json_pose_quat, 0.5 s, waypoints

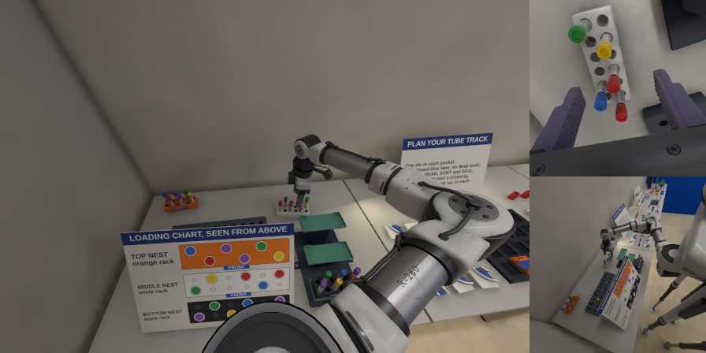R 737 -73 928, -1 2 -100, -100 -9 1, 66. Base. Camera 253 8 1464, 74 7 -67, 9 -100 0
{"arm": {"position": [0.737, -0.073, 0.928], "rotation": [0.003, -0.737, 0.675, 0.010], "gripper": 0.066}, "base": [0.000, 0.000, 0.000]}

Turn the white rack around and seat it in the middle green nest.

{"arm": {"position": [0.755, -0.066, 0.907], "rotation": [0.006, -0.734, 0.679, 0.007]}}
